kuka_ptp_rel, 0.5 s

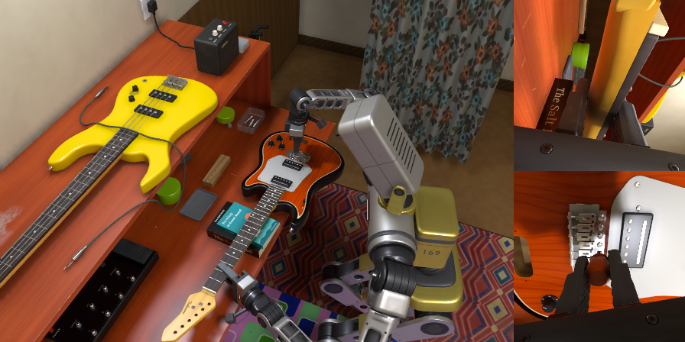R joints 41 81 -23 117 -86 107 36, 344 -376 112, 2 6 -100, 5 100 6, 20. L joints 18 51 -34 114 -136 6 94, 518 145 85, 78 -63 -1, -3 -5 100, 22. Torso joints 220. Base. Camera 263 916 1368, 12 -67 -73, -99 -15 -3

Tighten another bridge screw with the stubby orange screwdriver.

R: PTP_REL {A1 3.05, A2 -0.69, A3 -2.74, A4 -1.01, A5 -0.43, A6 0.63, A7 -61.98}
R: GRIP(9.9)
L: PTP_REL {A1 -0.07, A2 -0.01, A3 -0.05, A4 -0.06, A5 -0.03, A6 -0.14, A7 -0.05}
L: GRIP(0.0)
SET_torso({t1 0.9})
